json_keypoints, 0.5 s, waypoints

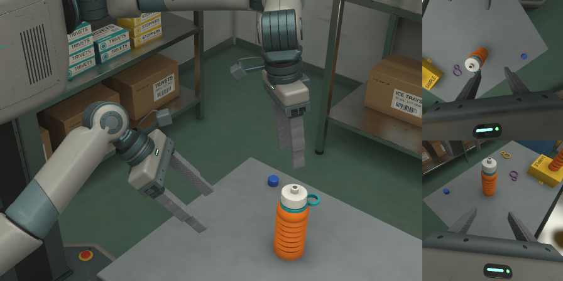R 598 75 133, 52 42 -74, 59 -81 -3, 92. L 669 257 202, 15 4 -99, -83 55 -10, 69. Camera 1194 -548 908, -55 60 -58, 74 68 0
{"right": {"points": [535.0, 24.7, 222.8, 564.8, 119.6, 135.4, 630.7, 29.6, 131.5]}, "left": {"points": [650.4, 251.7, 320.7, 631.8, 281.2, 197.6, 705.6, 232.7, 206.9]}}

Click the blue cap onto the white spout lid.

{"right": {"points": [518.1, 17.9, 219.7, 546.7, 102.6, 122.1, 604.9, 7.4, 120.4]}, "left": {"points": [592.1, 291.2, 285.4, 585.1, 287.0, 158.4, 662.6, 312.6, 181.6]}}
